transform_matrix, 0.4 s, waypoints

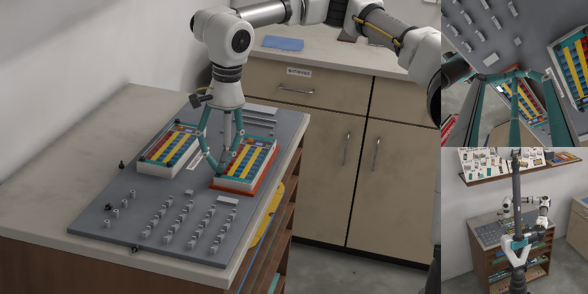R 513 -125 62, 0 0 -100, 50 -87 0, 0, tips 0 -4 200, 5 4 200, -5 4 199. Base. Camera 109 1169 757, 27 -86 -43, -94 -33 7
matrix: 0.867 0.499 0.001 0.513 0.499 -0.867 -0.004 -0.125 -0.001 0.004 -1.000 0.062; gripper: 0.000; thumb: 0.000 -0.004 0.200; index: 0.005 0.004 0.200; middle: -0.005 0.004 0.199
base: 0.000 0.000 0.000

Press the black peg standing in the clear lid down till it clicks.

matrix: 0.867 0.499 -0.002 0.512 0.499 -0.867 -0.007 -0.127 -0.005 0.005 -1.000 0.051; thumb: 0.000 0.005 0.197; index: -0.004 -0.003 0.196; middle: 0.003 -0.002 0.195
